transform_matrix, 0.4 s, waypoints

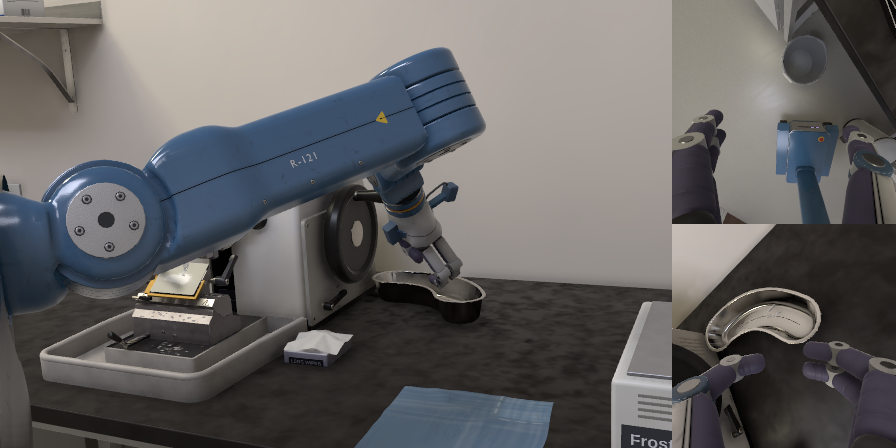R 543 -716 96, 42 -42 -81, -91 -24 -34, 37, tips 0 -27 130, 12 27 130, -12 26 131. L 658 225 99, 0 0 -100, 0 -100 0, 126, tips 0 75 145, 12 -74 147, -12 -74 147. Camera -579 -203 416, 93 -30 -19, -32 -95 -6
right matrix: 0.054 -0.907 0.418 0.543 -0.875 -0.245 -0.417 -0.716 0.481 -0.343 -0.807 0.096; gripper: 0.037; thumb: 0.000 -0.027 0.130; index: 0.012 0.027 0.130; middle: -0.012 0.026 0.131
left matrix: 1.000 0.000 -0.005 0.658 0.000 -1.000 0.000 0.225 -0.005 0.000 -1.000 0.099; gripper: 0.126; thumb: 0.000 0.075 0.145; index: 0.012 -0.074 0.147; middle: -0.012 -0.074 0.147

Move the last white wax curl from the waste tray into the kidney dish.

right matrix: 0.060 -0.910 0.410 0.542 -0.880 -0.243 -0.409 -0.715 0.472 -0.336 -0.815 0.094
left matrix: 1.000 0.000 -0.004 0.659 0.000 -1.000 0.000 0.225 -0.004 0.000 -1.000 0.098
